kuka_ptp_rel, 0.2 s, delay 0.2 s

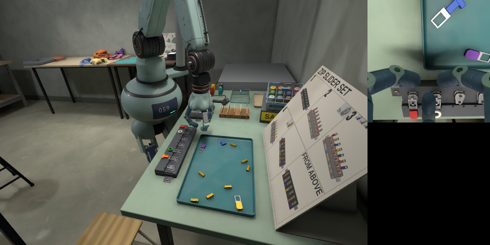R joints 0 28 128 -3 18 84, 359 -3 49, -1 -2 -100, 15 -99 1, 23, tips 0 -20 132, 17 10 133, -17 10 133. Torso joints 288. Base. Camera 877 -403 433, -75 46 -48, 56 82 -8

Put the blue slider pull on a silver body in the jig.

PTP_REL {A1 -1.61, A2 3.63, A3 -6.57, A4 -1.16, A5 2.86, A6 3.41}
GRIP(23.7)
